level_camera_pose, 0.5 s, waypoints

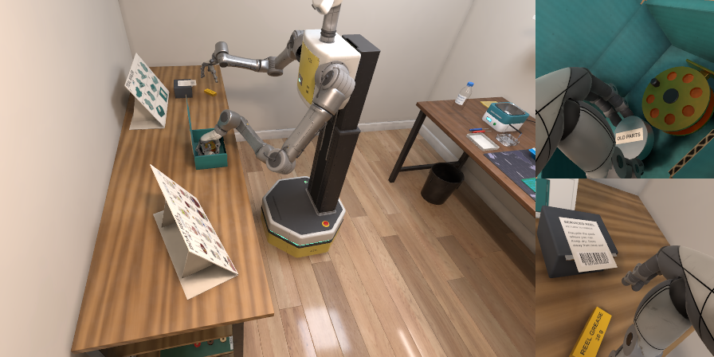R -326 909 1870, 0 100 0, -80 0 60, 99, tips 9 -7 134, 25 108 136, 7 109 136, -11 43 71. L -240 999 1211, 1 99 -14, 100 0 6, 50, tips 13 -16 134, 26 -83 135, 7 -82 135, -11 -47 60. Base. Camera 1022, 4 69 72, 100 -6 0
R419727718500600500420500560099t500500500i500500500m500500500r500500500 L440750553501599486600500506050t500500500i500500500m500500500r500500500 B500500500

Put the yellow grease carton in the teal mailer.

Ri500501500 L444724552500599486600500504058t500502500i500494500m499495500r500503510
